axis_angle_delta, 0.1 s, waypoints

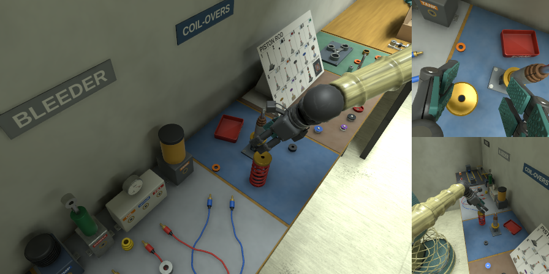R 701 -146 193, 51 6 -86, 11 -99 0, 66. Camera 429 372 818, 48 -47 -74, -71 -70 -1

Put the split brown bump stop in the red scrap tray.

position: 2.2 -2.3 3.9; rotation: 0.01 0.06 1.00 2.4; gripper: 6.2
